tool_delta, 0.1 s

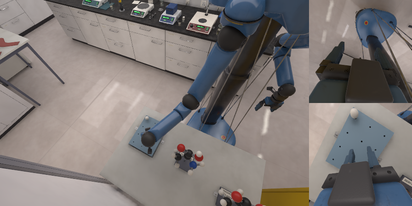R -89 911 340, -5 87 49, 98 -5 20, 39. L 737 939 510, 0 100 0, -99 0 12, 94. Base. Camera 1002, -5 84 53, 100 6 0

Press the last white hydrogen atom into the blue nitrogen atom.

R549501536503519501500 L500500500 B500500500
